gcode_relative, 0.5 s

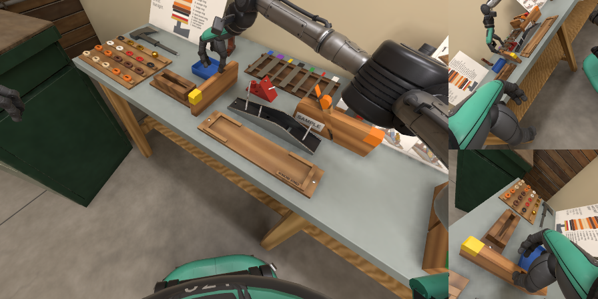R 694 -63 907, 0 -1 -100, 71 71 0, 35, tips 15 22 124, 24 72 126, 6 72 125, -10 40 66, -21 39 59. L 467 402 969, 1 0 -100, -34 94 0, 51, tips 15 -14 124, 23 -79 125, 6 -80 125, -10 -40 66, -21 -39 59. Base. Camera 133 -11 1276, 55 -9 -83, -14 -99 2

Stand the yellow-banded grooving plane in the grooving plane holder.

T1 G91 G1 X0.9 Y-3.2 Z-19.0
T2 G91 G1 X0.0 Y0.0 Z0.0 A0.0 B0.0 C0.0 S50.7
